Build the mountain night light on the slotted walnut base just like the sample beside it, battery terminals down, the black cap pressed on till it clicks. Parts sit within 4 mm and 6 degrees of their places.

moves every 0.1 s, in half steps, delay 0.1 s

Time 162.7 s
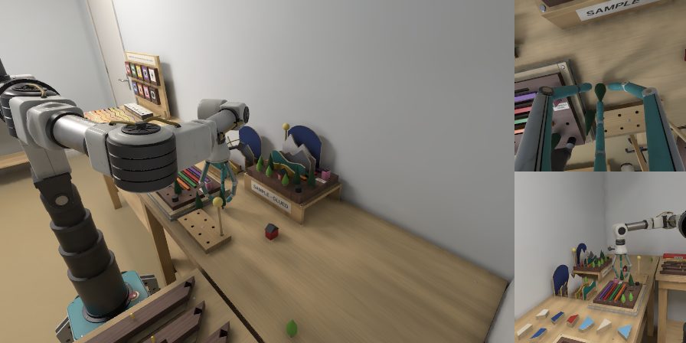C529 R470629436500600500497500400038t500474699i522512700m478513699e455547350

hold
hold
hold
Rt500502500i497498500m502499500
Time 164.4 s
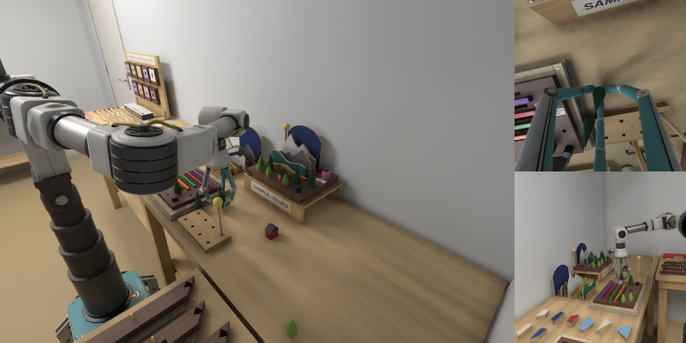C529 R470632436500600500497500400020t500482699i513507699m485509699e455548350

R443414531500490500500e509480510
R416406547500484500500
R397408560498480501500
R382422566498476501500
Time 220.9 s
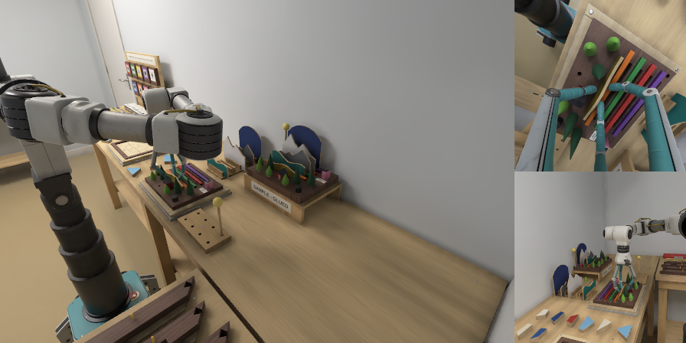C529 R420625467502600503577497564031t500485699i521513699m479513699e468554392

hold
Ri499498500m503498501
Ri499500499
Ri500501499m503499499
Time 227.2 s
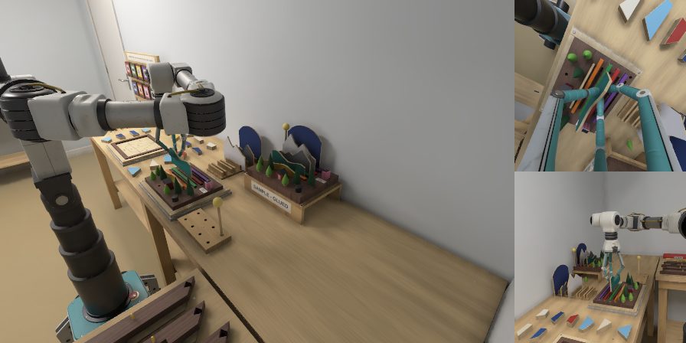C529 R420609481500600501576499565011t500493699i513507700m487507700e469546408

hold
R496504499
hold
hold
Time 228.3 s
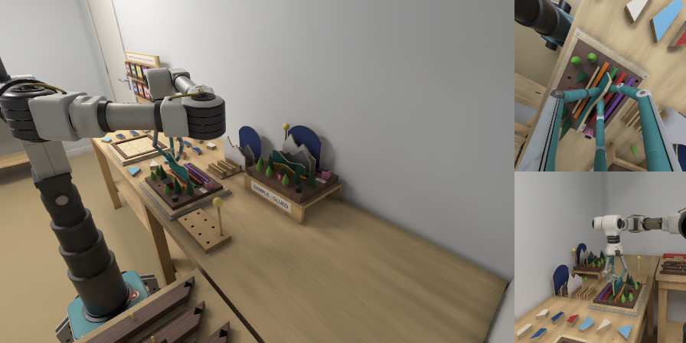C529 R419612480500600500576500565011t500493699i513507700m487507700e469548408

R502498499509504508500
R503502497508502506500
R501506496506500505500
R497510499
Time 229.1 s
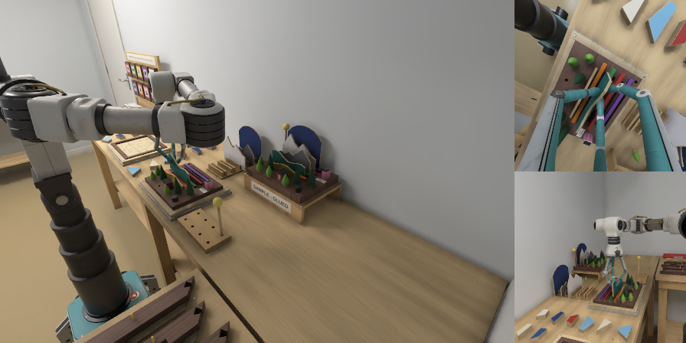C529 R419614480495600505577500564011t500493699i513507700m487507700e469551402

R499504503
R498502501
R495502497
R494502495499500498500
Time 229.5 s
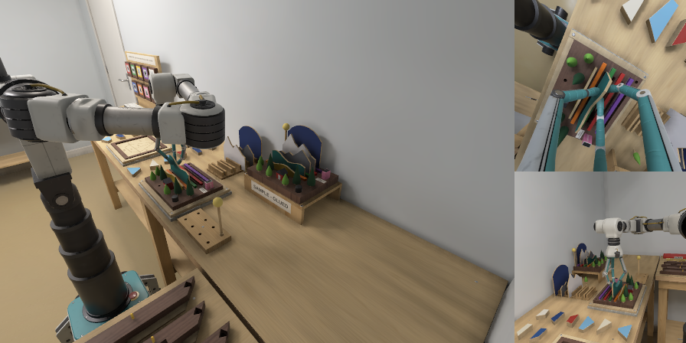C529 R419615480495600505577500564011t500493699i513507700m488507700e469551402

R499504496497500497500
R499506498494500495500
R497508503492500494500
R494508506493500492500
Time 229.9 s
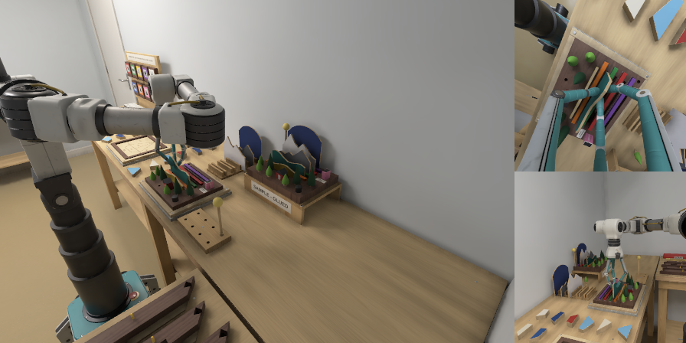C529 R419616479497600503577500564011t500493699i513507700m488507700e469551403

R490508507493500492500
R487508506497500490500
R489510504500500492500
R492512500
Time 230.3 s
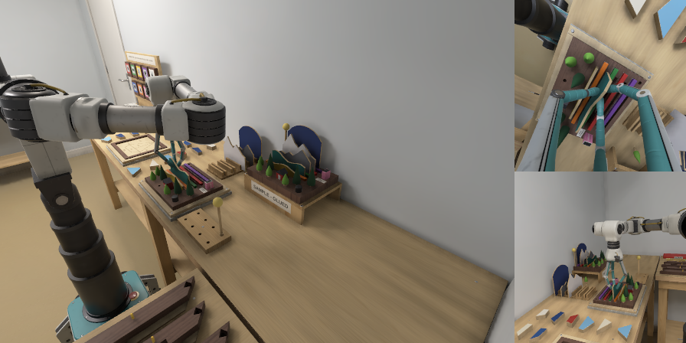C529 R419618480502600500577499564011t500493699i513507700m488507700e469551408

R496512499501500496500
R496514499
R498496501500500500500
hold
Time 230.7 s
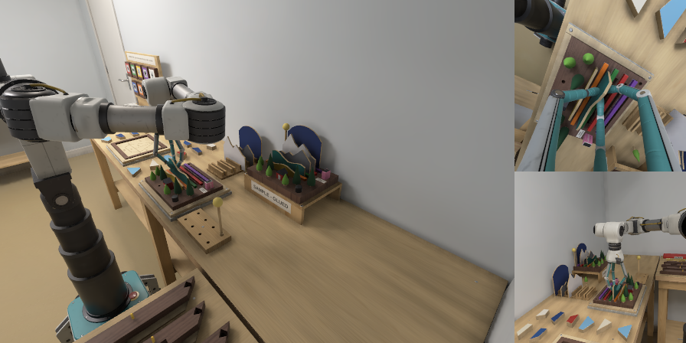C529 R418620480504600501577496564009t500493699i511507699m489507699e469552410

R498492501
hold
hold
hold
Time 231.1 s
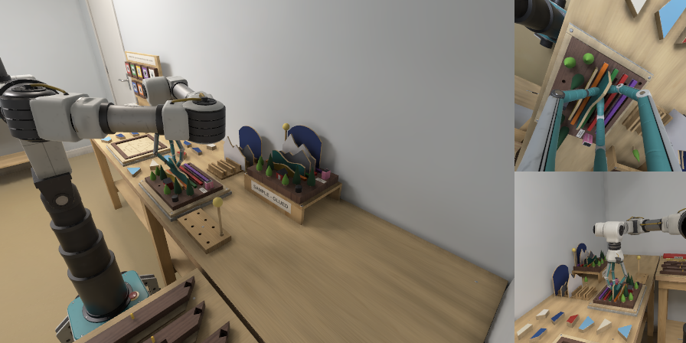C529 R418619480504600501577497564009t500493699i511507699m489507699e469551409

R497486499
R497476499
R496466499
R496468499
R496476501
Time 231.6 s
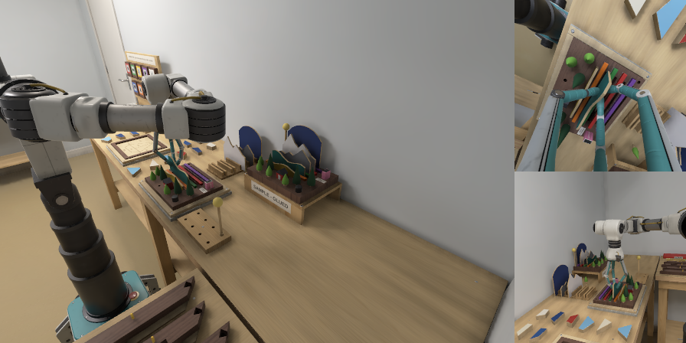C529 R418616480503600501577497564009t500493699i511507699m489507699e469550409

hold
hold
hold
hold
hold
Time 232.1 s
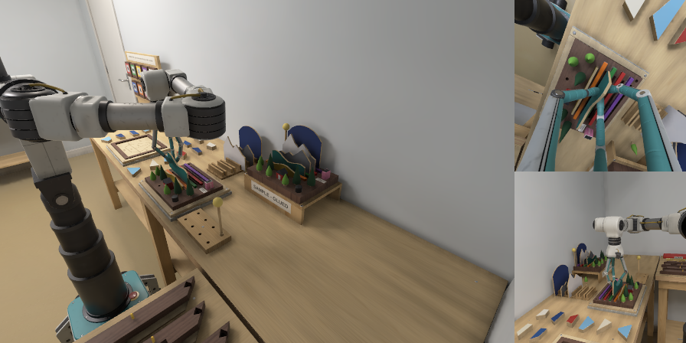C529 R418613480503600501577497564009t500493699i511507699m489507699e469549410

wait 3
R499500498499500498500
R499504498497500497500
R499506498
R497508499
hold
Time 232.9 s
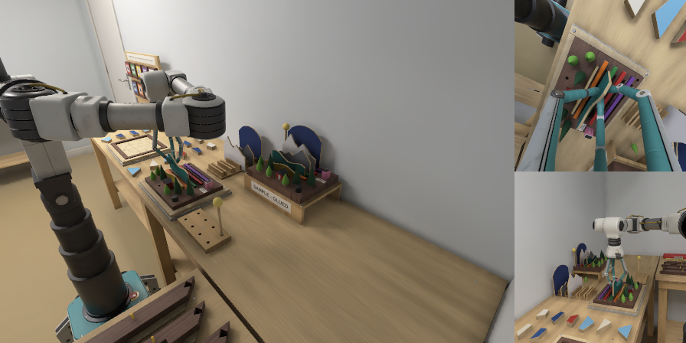C529 R419614480505600500577497564009t500493699i511507699m489507699e469549410

R497502499
hold
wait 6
R496500501
R496502501499502498500
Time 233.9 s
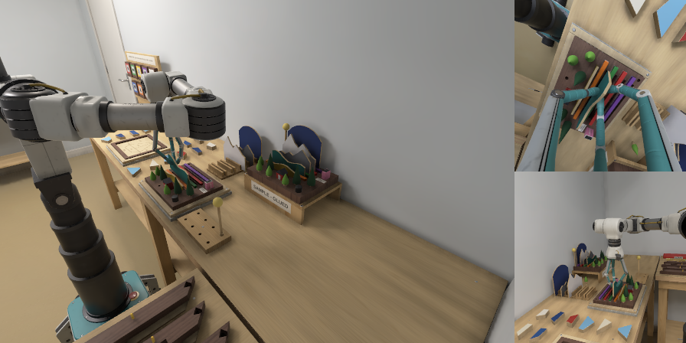C529 R419615479505600500577497564009t500493699i511507699m489507699e469549410

R494504502
R496504501
R496504501
R499502503
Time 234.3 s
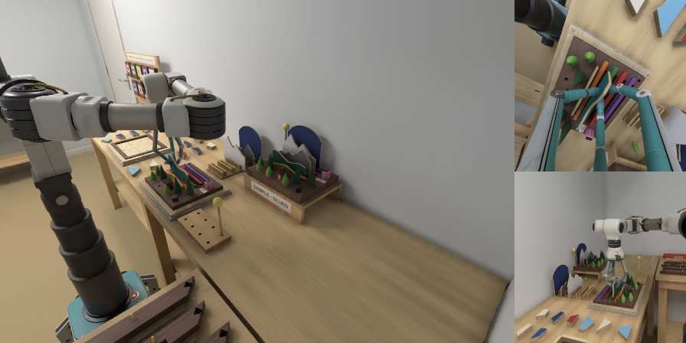C529 R419616480505600499577496563009t500493699i511507699m489507699e469550411

R498502501
R495500497
R494502495497500499500
R499504496497500497500
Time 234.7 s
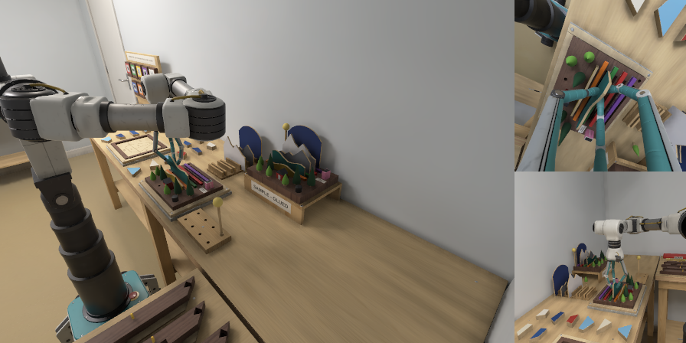C529 R419617479505600499577496563009t500493699i511507699m489507699e469550411

R500508500494500495500
R499510503494500494500
R493510504491500492500
R492510507491500492500
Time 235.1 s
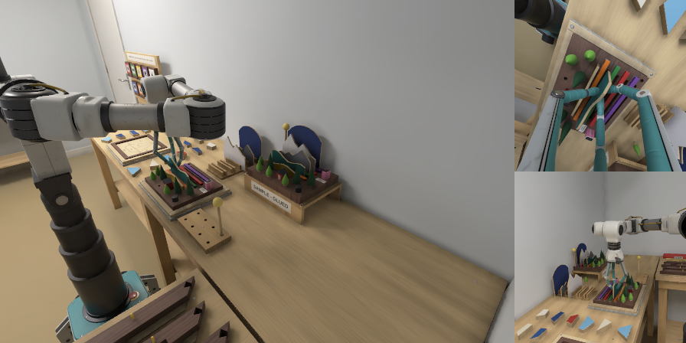C529 R419618479508600496577496563009t500493699i511507699m489507699e468550413

R492510507492500494500
R494510506495500497500
R497510503496500501500
R498512501
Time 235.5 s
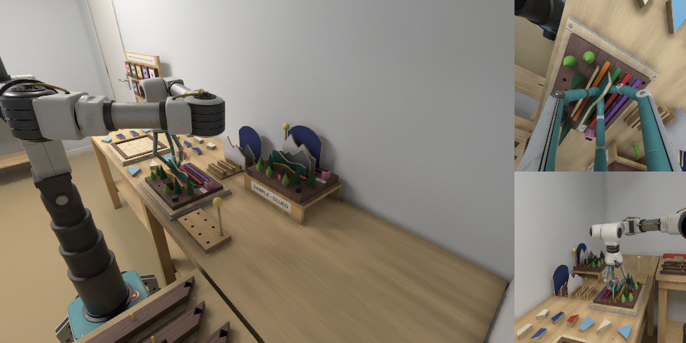C529 R418620480511599492577497564009t500493699i511507699m489507699e467551418

R498512501
hold
hold
hold
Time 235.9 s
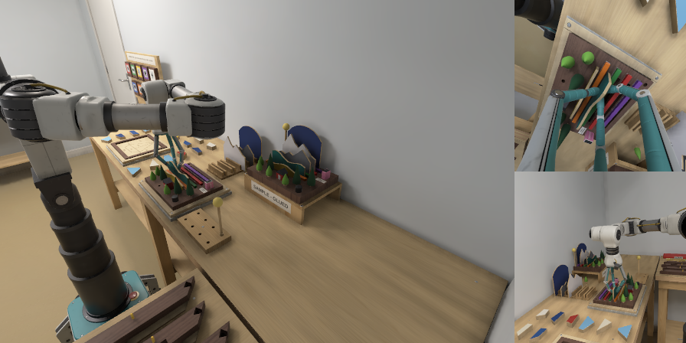C529 R418622480510599491577498564009t500493699i511507699m489507699e467552418

Rt500495500i505503500m495503500
Rt500497499i504502499m496502499
Rt500497499m496502499
Rt500495500i505503500m495503500
Rt500495501i507504501m493504501
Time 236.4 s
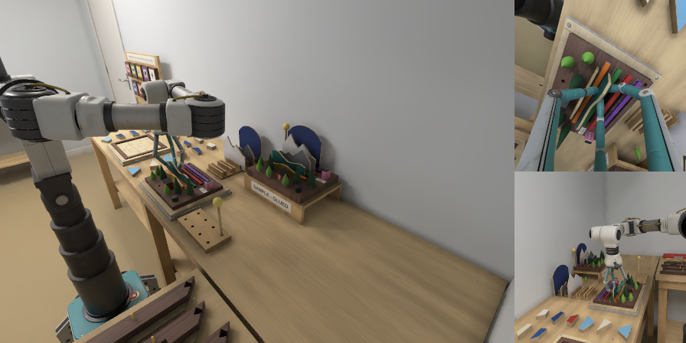C529 R418622480510599491577498564017t500489698i515509698m486509698e467552418

hold
Rt500499501m497501501
hold
hold
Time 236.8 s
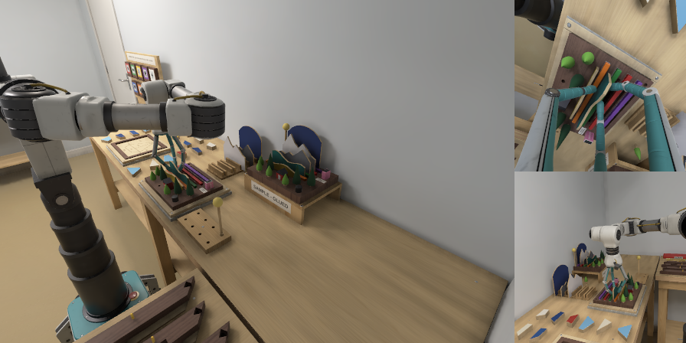C529 R418622480510599491577498564030t500484699i521512699m479513699e467552418

hold
hold
hold
R498478501
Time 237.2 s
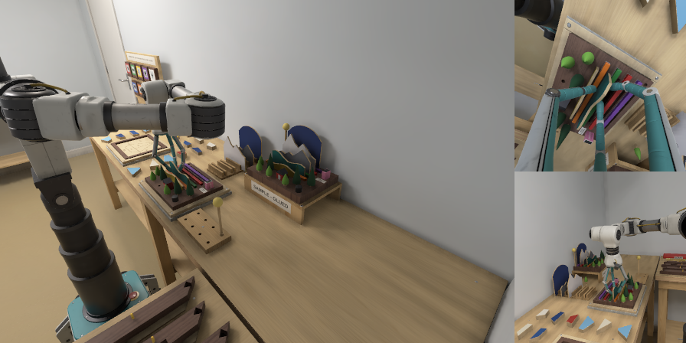C529 R418622480510599491577498564030t500484699i521512699m479512700e467552418

R501452502
R508420506502500499500e505440490
R524402511e505420484
R557406528504500501500e506426471
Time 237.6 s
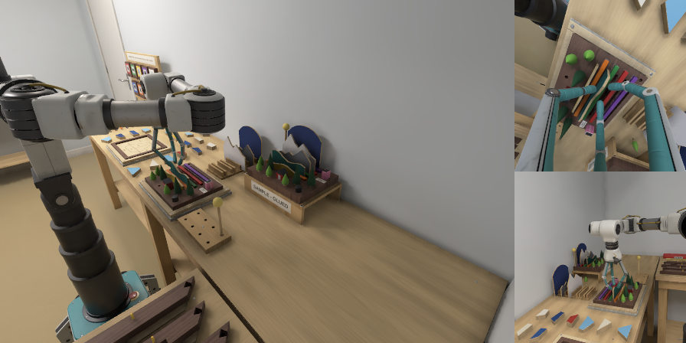C529 R419614481510599492577498564030t500484699i521512699m479512700e468548418

R588424541e504452467
R615452554505498503500e504476465
R632472559507498502500
R637486562509498501500
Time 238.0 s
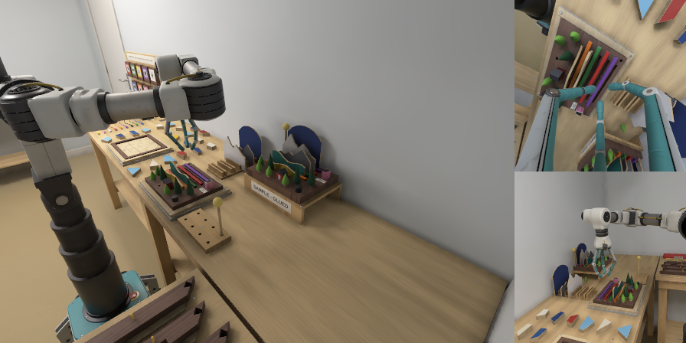C529 R435602488508599494577497564030t500484699i521512699m479512700e468538414

R637492562
R637498562508500500500
R637502564508498500500
R637508562509498501500
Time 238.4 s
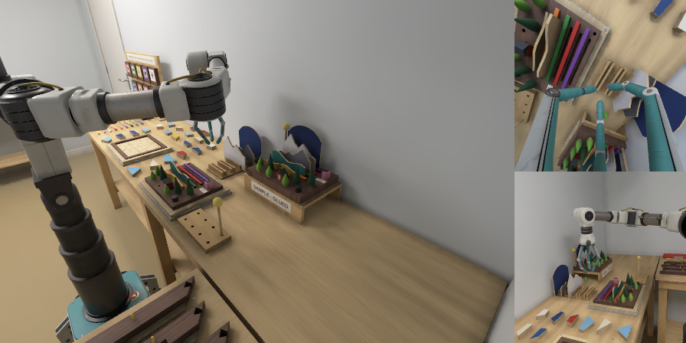C529 R458601499507600498577496564030t500484699i521512699m479512700e468538413

R632512561509498501500
R623516558
R609520552506500498500
R579524538506500498500
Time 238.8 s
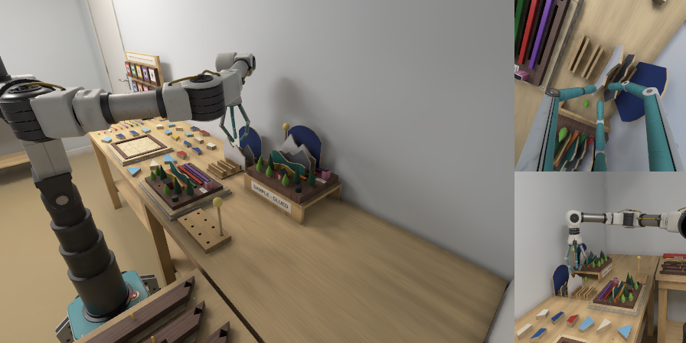C529 R481604509505600502576495565030t500484699i521512699m479512700e468540419

R552526526
R525520513
hold
hold
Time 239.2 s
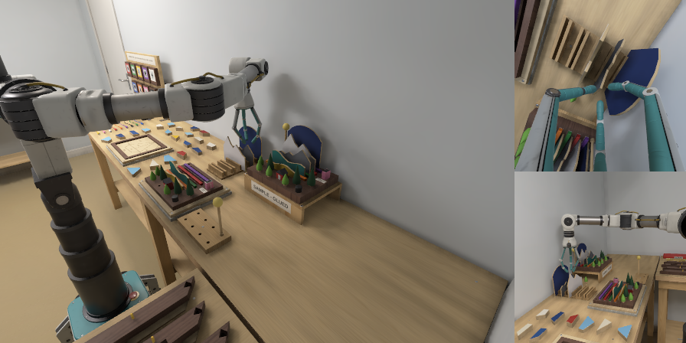C529 R490608514505600504576494565030t500484699i521512699m479512700e466542424

hold
hold
R497498499
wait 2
R496518499
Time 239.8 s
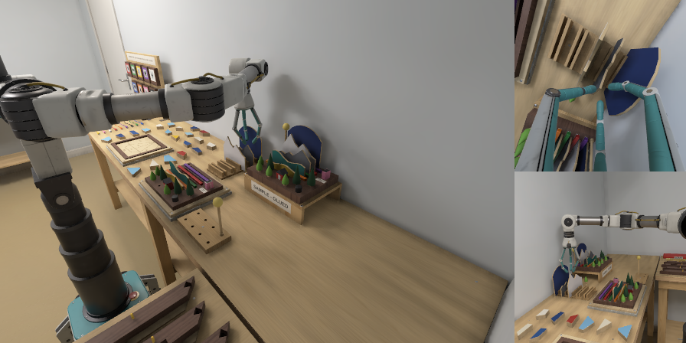C529 R490608514506600504576493565030t500484699i521512699m479512700e467542424

R496540499
R496556499
R496556501
R496538501
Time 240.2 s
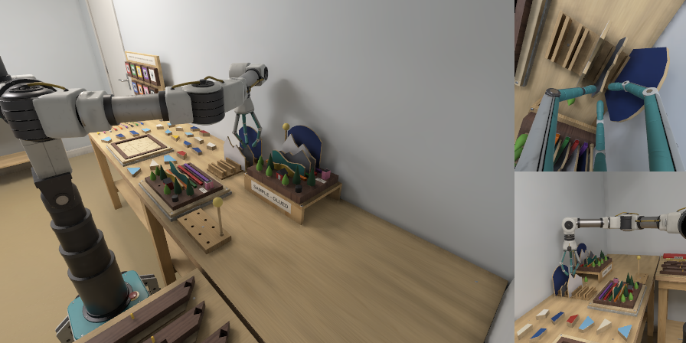C529 R490614514506600504576493565030t500484699i521512699m479512700e467544424

R496518501
hold
hold
R497498499
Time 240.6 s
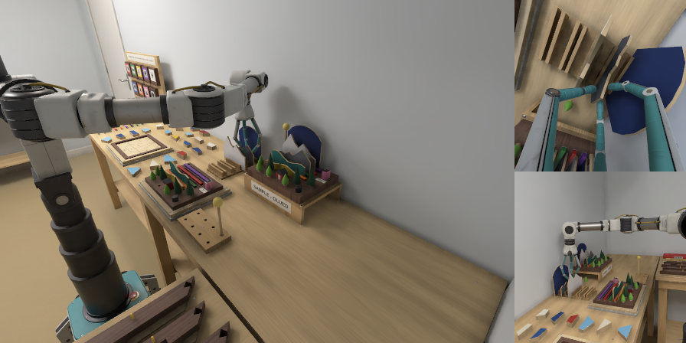C529 R490619514506600504576493565030t500484699i521512699m479512700e467547424

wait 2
Rt500506500i495497501m506497500
Rt500507499
Rt500508499i495497501m506497500
Rt500508498i495497500m503498500
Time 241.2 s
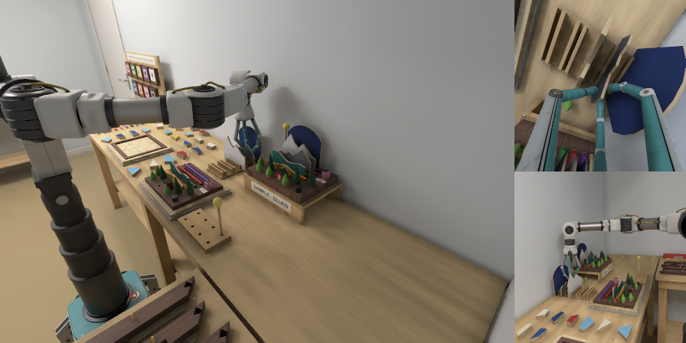C529 R490619514506600504576493565019t500490699i517510700m484510700e467547423

Rt500508498m502498500
Rt500509498i496497499m503497500
Ri495495498m505495499
Ri495493497m506492498
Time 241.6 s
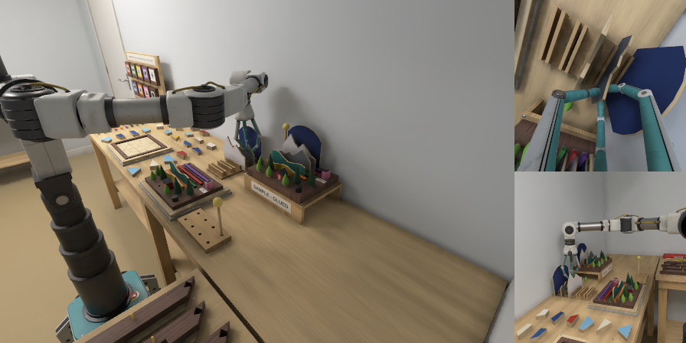C529 R490619514506600504576493565014t500495699i515510700m485510700e467547423

Ri494492497m506490497
Ri494490497m505489497
Rt500507497i495489497m504489497
hold
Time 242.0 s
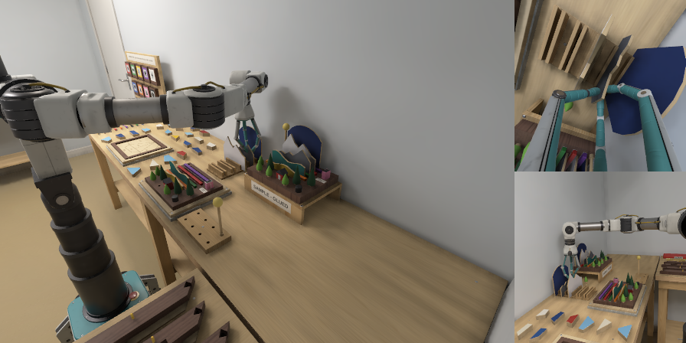C529 R490619514506600504576493565012t500494699i513508700m486508700e467547424

hold
R496476499
R496450499
R496416501
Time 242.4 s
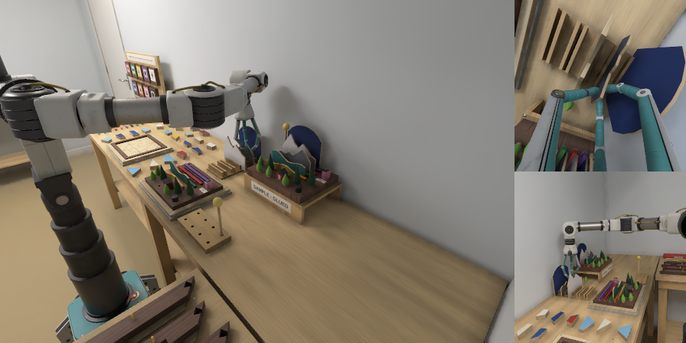C529 R490617514505600504576493565012t500492699i513506699m486506700e467547424

R493392498
R487370492
R476358483
R460358466
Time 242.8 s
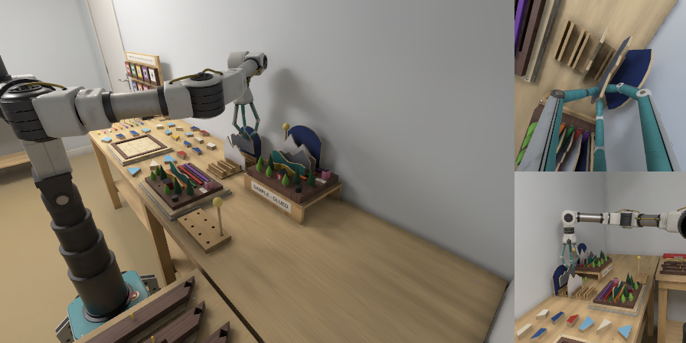C529 R489600513506600504576493565012t500492699i513506699m486506700e467539423

R441366453499500503500
R424384438
R410400428497500503500e503456436
R398426415497500503500e502454426
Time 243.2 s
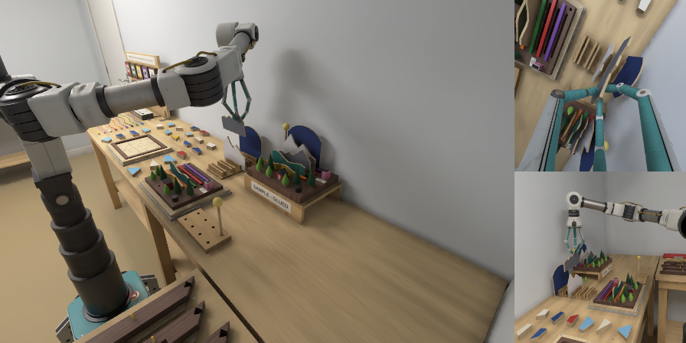C529 R480578505505600504576493565012t500492699i513506699m486506700e467530418

R390450409495500506500e501462416
R384484404
R385516406495500506500
R393552412495500506500
